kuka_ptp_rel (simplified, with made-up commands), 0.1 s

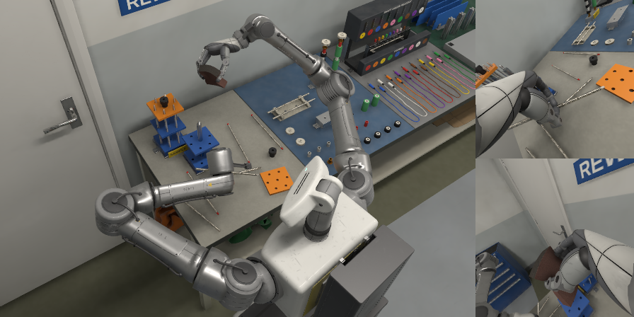R joints 83 59 -35 82 126 -71 39, 664 -129 408, -43 73 -54, 86 51 0, 36, tips 13 19 135, 25 73 136, 7 71 136, -11 74 132. L joints 93 45 -81 137 56 -69 85, 488 -54 118, -3 -4 -100, -81 59 0, 0, tips 18 -42 121, 20 -59 122, 7 -49 68, -11 -47 60. Torso joints 570. Base. Camera -240 538 1362, 47 -42 -78, -65 -76 1

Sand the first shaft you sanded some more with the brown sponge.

R: GRIP(21.5)
L: PTP_REL {A1 -0.62, A2 -1.24, A3 -0.42, A4 0.66, A5 -1.67, A6 -3.05, A7 5.17}
